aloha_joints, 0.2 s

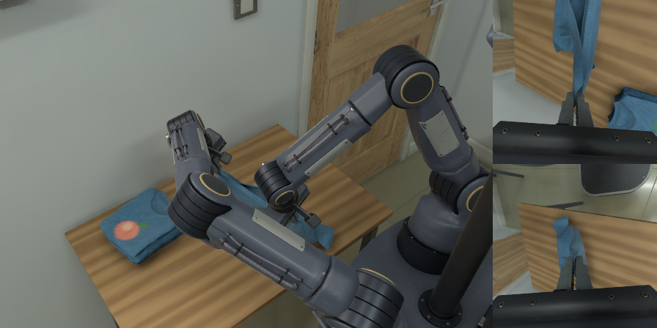R joints -57 49 -6 96 -27 71 67, 342 42 242, 8 -41 -91, 1 91 -41, 3. L joints 10 57 38 69 -32 59 28, 608 43 241, 8 -42 -90, 1 91 -42, 4. Torso joints 588. Base. Camera -76 630 1105, 50 -52 -69, -73 -68 -2
[0.173, 0.990, 0.668, 1.197, -0.565, 1.030, 0.490, 0.03, -1.001, 0.856, -0.111, 1.683, -0.464, 1.239, 1.175, 0.03, 0.588, 0.000, 0.000, 0.000]

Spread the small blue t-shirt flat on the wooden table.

[0.164, 0.978, 0.671, 1.200, -0.561, 1.028, 0.502, 0.03, -1.006, 0.834, -0.115, 1.692, -0.470, 1.253, 1.171, 0.04, 0.588, 0.000, 0.000, 0.000]
